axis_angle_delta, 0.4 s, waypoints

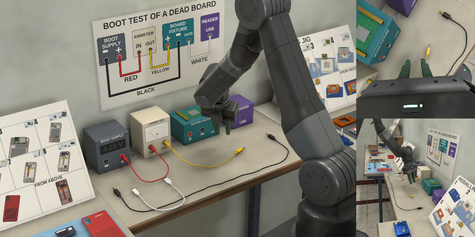R 570 -116 96, 17 -29 -94, -87 -49 -1, 28. Camera -571 928 968, 70 -53 -47, -61 -79 -3

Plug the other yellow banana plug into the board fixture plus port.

position: -2.8 -4.2 -1.8; rotation: -0.02 0.03 -1.00 16.9
